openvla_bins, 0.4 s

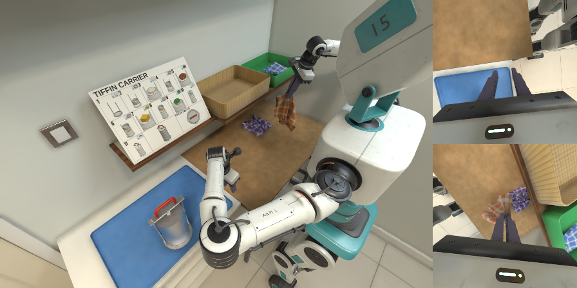R 375 -258 1022, -13 55 82, -15 -83 53, 7. L 59 189 882, 22 58 78, 71 46 -54, 40. Base. Camera 900, -5 -73 -69

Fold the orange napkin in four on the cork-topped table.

138 78 121 146 95 104 13 128 128 128 128 128 128 79 128 128 128
